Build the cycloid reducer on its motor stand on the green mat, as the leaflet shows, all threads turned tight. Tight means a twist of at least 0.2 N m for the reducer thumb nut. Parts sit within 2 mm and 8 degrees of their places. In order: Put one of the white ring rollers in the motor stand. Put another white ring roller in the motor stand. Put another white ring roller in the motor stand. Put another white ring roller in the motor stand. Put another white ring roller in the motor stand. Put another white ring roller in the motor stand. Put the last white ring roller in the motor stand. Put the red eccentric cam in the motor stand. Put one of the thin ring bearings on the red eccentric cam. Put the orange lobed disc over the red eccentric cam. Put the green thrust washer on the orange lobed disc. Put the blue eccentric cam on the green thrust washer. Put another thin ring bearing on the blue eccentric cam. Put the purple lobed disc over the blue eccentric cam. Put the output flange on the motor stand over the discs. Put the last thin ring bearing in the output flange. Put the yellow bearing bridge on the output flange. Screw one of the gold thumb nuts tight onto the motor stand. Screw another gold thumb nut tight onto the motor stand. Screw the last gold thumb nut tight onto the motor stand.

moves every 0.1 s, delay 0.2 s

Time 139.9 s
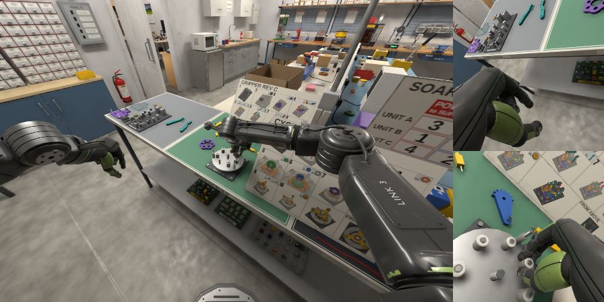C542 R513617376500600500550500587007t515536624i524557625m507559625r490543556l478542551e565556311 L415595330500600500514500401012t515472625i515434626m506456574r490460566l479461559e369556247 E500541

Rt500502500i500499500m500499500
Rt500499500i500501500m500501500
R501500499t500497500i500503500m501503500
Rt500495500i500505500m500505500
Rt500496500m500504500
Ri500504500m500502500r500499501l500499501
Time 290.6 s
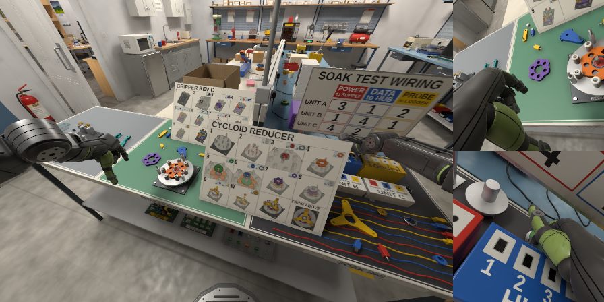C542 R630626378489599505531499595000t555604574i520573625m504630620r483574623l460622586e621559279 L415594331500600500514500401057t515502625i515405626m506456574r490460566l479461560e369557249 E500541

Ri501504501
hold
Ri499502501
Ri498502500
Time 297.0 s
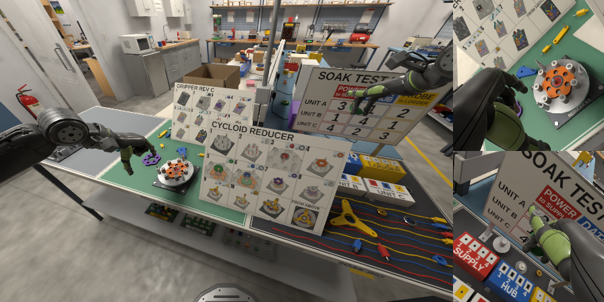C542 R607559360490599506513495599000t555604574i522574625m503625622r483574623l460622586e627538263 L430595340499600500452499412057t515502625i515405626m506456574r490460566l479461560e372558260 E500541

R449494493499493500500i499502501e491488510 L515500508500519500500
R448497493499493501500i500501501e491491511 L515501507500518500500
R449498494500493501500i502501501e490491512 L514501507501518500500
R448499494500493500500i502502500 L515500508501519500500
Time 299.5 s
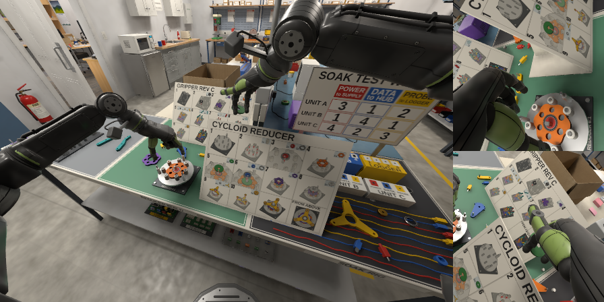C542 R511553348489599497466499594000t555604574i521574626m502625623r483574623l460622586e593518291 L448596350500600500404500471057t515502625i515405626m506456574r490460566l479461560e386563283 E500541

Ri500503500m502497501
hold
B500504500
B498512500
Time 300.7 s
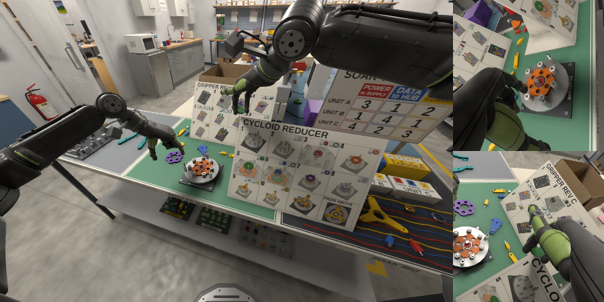C542 R512553348489599497466499594000t555604574i521573626m503625622r483574623l460622586e596518291 L448596350500600500404500471057t515502625i515405626m506456574r490460566l479461560e389563284 E500541

B494549500
B495543500
B496535500
B497525500
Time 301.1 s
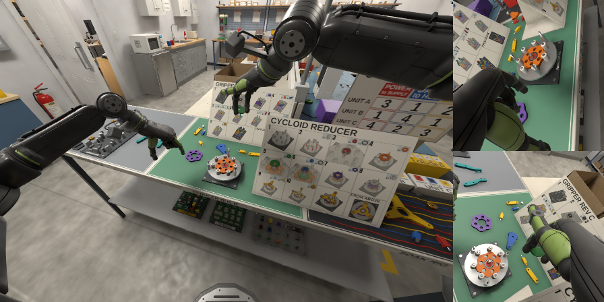C542 R512553348489599497466499594000t555604574i521573626m503625622r483574623l460622586e597518292 L448596350501600500404501471057t515502625i515405626m506456574r490460566l479461560e390563284 E500541

B498513500
hold
hold
hold
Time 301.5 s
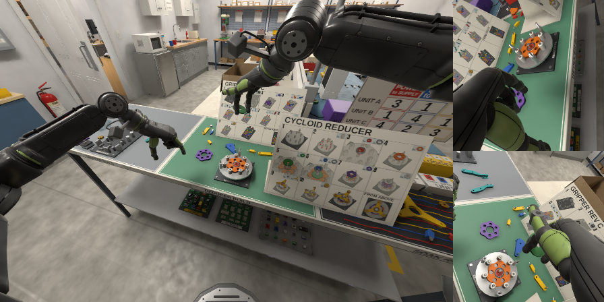C542 R513553348489599497466499594000t555604574i521573626m503625622r483574623l460622586e596518291 L449596350501600500404501471057t515502625i515405626m506456574r490460566l479461560e389562284 E500541

hold
hold
hold
hold
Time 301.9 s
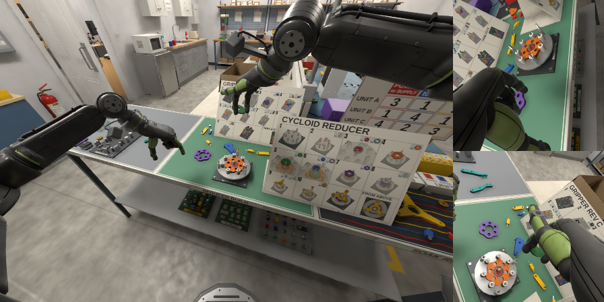C542 R512553348489599497466499594000t555604574i521573626m503625622r483574623l460622586e593518291 L448596350500600500404500471057t515502625i515405626m506456574r490460566l479461560e386562283 E500541

hold
hold
hold
hold
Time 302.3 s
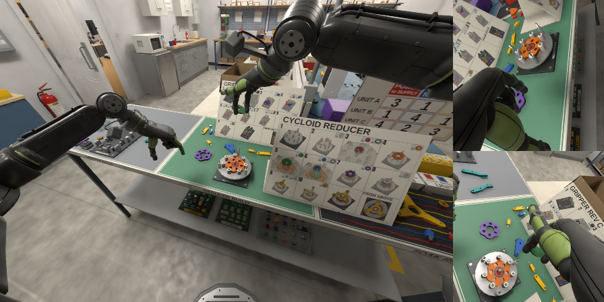C542 R512553348489599497466499594000t555604574i521573626m503625622r483574623l460622586e593518291 L448596350500600500404500471057t515502625i515405626m506456574r490460566l479461560e386563283 E500541

R500510499
R500523499
R501535499i500503500m501496502
R502542499
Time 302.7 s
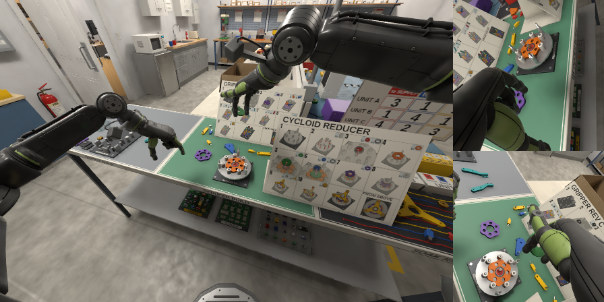C542 R512557348489599497466499594000t555604574i521573626m503625622r483574623l460622586e594519291 L448596350500600500404500471057t515502625i515405626m506456574r490460566l479461560e386563284 E500541

R502546499e504516506
R501546499e502517507
R500547498m500497501e501519508
R500546498e501519508
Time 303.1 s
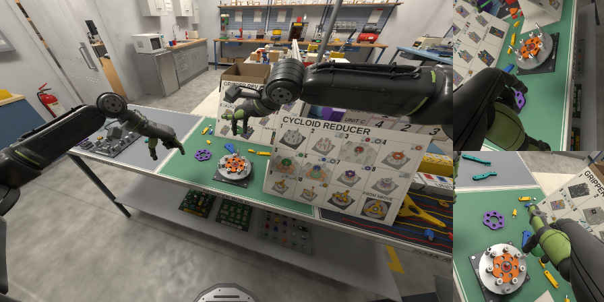C542 R512576348489599497466499594000t555604574i521573625m503625623r483574623l460622586e596525294 L448596350500600500404500471057t515502625i515405626m506456574r490460566l479461560e386563283 E500541

R501543498e499519508
R501537499e499518507
R501529499e498516506
R501520498m501497502e499511504
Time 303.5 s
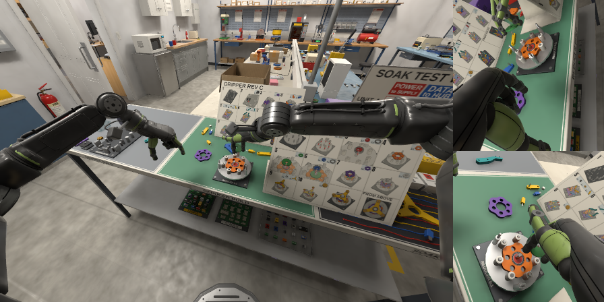C542 R512595348489599496466500594000t555604574i521573625m503625622r483574623l460622586e596533297 L448596350500600500404500471057t515502625i515405626m506456574r490460566l479461560e386562283 E500541

R501510498
hold
hold
hold
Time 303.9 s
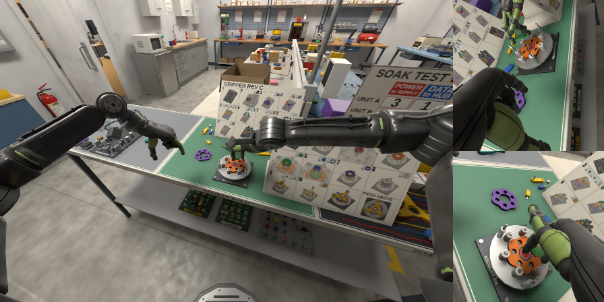C542 R512603348489599497466499594000t555604574i521573625m503625623r483574623l460622586e596538299 L448596350500600500404500471057t515502625i515405626m506456574r490460566l479461560e386563283 E500541

R499500499500500496500
R498502500499500492500i499502500
R497504500499500488500
R496504499499500486500m501497501
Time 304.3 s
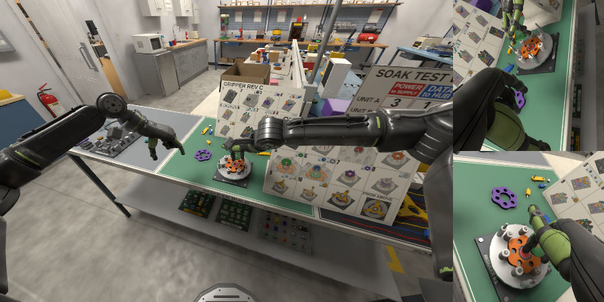C542 R511604348493600496466501594000t555604574i521573625m503625623r483574623l460622586e594538299 L448596350500600500404500471057t515502625i515405626m506456574r490460566l479461560e386563283 E500541

R495504499498500486500i500503501
R496505499498500488500
R499509499499500492500
R501512499500500496500i500503500
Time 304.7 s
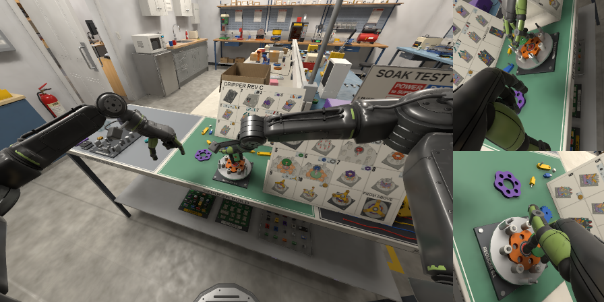C542 R510606349513599494467510594000t555604574i521573625m503625623r483574623l460622586e584535303 L448596350500600500404500471057t515502625i515405626m506456574r490460566l479461560e386563283 E500541

R501508499
hold
hold
Rm500497501
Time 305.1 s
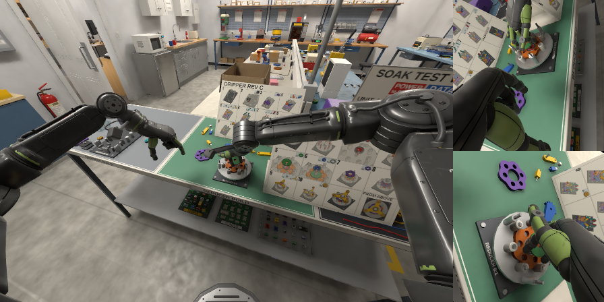C542 R510610348518598493468513594000t555604574i521573625m503625623r483574623l460622586e579536305 L448596350500600500404500471057t515502625i515405626m506456574r490460566l479461560e386563283 E500541

hold
R500500500
R500501500
hold
hold
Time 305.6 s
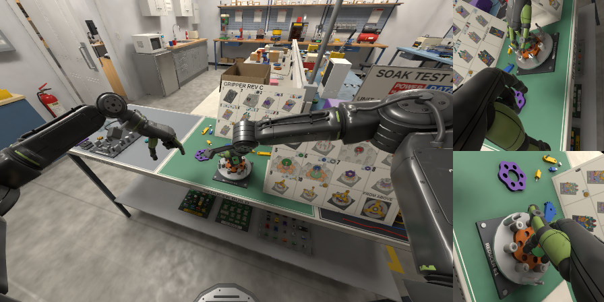C542 R510610349518598493468513594000t555604574i521573625m503625622r483574623l460622586e579536305 L448596350500600500404500471057t515502625i515405626m506456574r490460566l479461560e386563283 E500541

hold
R501500499
hold
R501500499e498498500
R501500499
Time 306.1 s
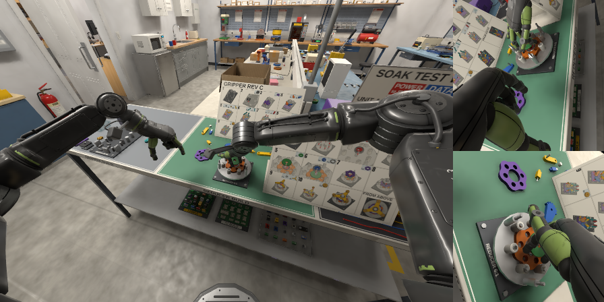C542 R510611349518598493468513594000t555604574i521573625m502625622r483574623l460622586e579536306 L448596350500600500404500471057t515502625i515405626m506456574r490460566l479461560e386563283 E500541

R501500499
R501500498
R501500499
R501500499
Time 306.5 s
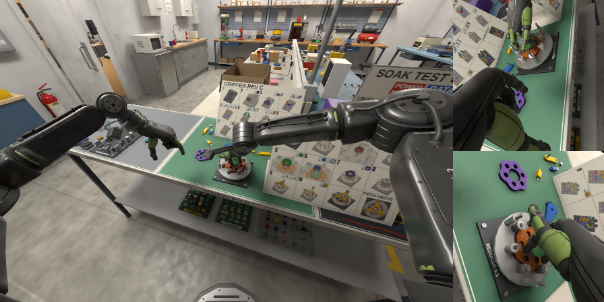C542 R510611349518598493468513594000t555604574i521573625m502625622r483574623l460622586e579535306 L448596350500600500404500471057t515502625i515405626m506456574r490460566l479461560e386563283 E500541

R501501499
hold
R501500499
hold
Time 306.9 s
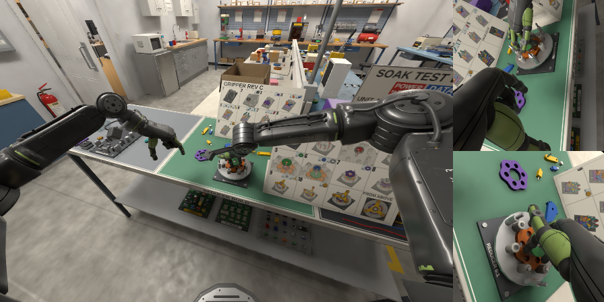C542 R510612349518598493468513594000t555604574i521573625m502625622r483574623l460622586e579536306 L448596350500600500404500471057t515502625i515405626m506456574r490460566l479461560e386562283 E500541

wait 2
R501500499
R501502499
R501503499
R501502499
R501501499
